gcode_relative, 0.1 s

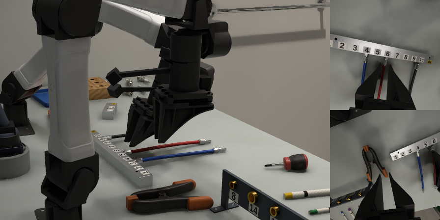R 267 -210 920, -2 0 -100, 8 100 0, 21. L 268 -32 847, -28 8 -96, -13 98 12, 22. Camera -97 -1124 1278, 36 88 -30, 93 -37 2

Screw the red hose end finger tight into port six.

T1 G91 G1 X0.0 Y0.0 Z0.0 A0.0 B0.0 C0.0 S21.0
T2 G91 G1 X0.0 Y0.0 Z0.0 A0.0 B0.0 C0.0 S29.9
